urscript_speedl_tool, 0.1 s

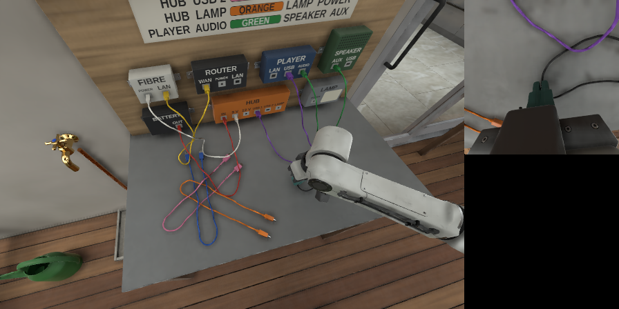R 214 563 265, -2 99 11, 97 0 25, 3. Base. Head -14 57. Camera 602, 0 84 54, 100 0 0

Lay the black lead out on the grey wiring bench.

speedl(in_tool([-0.011, -0.006, 0.049, 0.00, 0.00, 0.00]), a=5)
rq_move(255)
set_base([0.000, 0.000, 0.00])
set_head([0.00, 0.00])
